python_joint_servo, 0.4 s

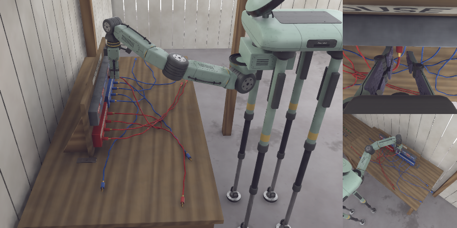R joints -24 109 80 63 -101 -105 -43, 835 -98 186, 4 0 -100, 1 -100 0, 27. Torso joints 577. Base. Camera 644 1397 938, -5 -83 -56, -100 5 1
arm.servo_j([-0.424, 1.899, 1.390, 1.102, -1.762, -1.839, -0.745])
arm.gripper.move(0.027)
torso.move(0.577)
base.move(0.000, 0.000, 0.000)

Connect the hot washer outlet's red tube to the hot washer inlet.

arm.servo_j([-0.476, 1.923, 1.307, 1.292, -1.824, -1.871, -0.696])
arm.gripper.move(0.030)
